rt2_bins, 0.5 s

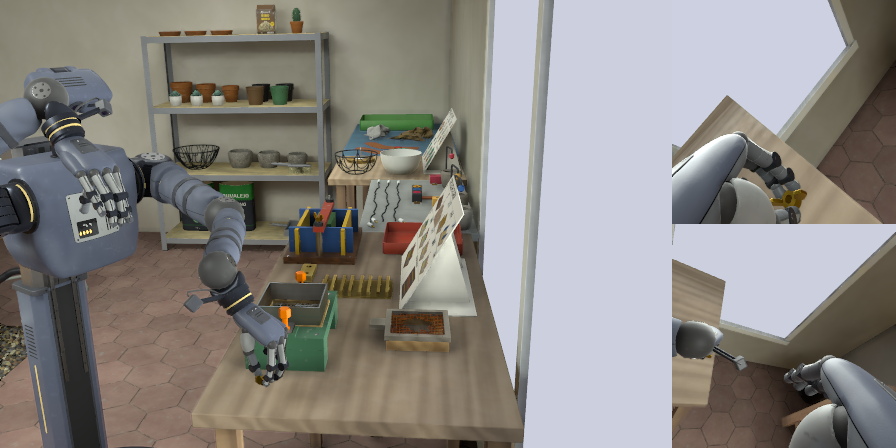R 492 -225 395, 0 0 -100, 100 0 0, 96, tips 15 -12 123, 21 106 124, 4 106 125, -13 107 122, -28 104 102. L 704 -68 62, 0 0 -100, -99 -14 0, 9, tips 13 -33 125, 24 -56 126, 7 -58 125, -9 -40 60, -21 -40 54. Base. Camera 1484 -904 704, -56 78 -29, 81 58 -2

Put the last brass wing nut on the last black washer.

0 128 128 128 128 128 128 0 128 128 128 128 128 128 128 128 128 128 128 128 128 128 128 97 185 193 129 128 150 255 129 128 128 128 128 128 128 128 128 128 127 126 128 128 126 128 128 128
